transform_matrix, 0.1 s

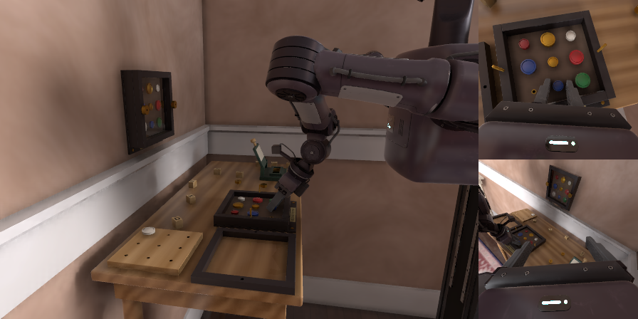R 334 -381 350, 80 48 -36, 59 -74 31, 110. L 418 -81 33, 52 -17 -84, -30 -95 0, 31. Base. Camera 368 771 383, 17 -95 -25, -98 -17 0
right matrix: 0.115 0.591 0.798 0.334 0.461 -0.743 0.484 -0.381 0.880 0.313 -0.358 0.350; gripper: 0.110
left matrix: 0.799 -0.304 0.519 0.418 -0.255 -0.953 -0.165 -0.081 0.545 -0.001 -0.839 0.033; gripper: 0.031
base: 0.000 0.000 0.000

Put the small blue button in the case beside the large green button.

right matrix: 0.115 0.591 0.798 0.334 0.462 -0.743 0.484 -0.381 0.879 0.313 -0.359 0.350
left matrix: 0.799 -0.304 0.519 0.418 -0.255 -0.953 -0.166 -0.081 0.545 0.000 -0.838 0.033; gripper: 0.041
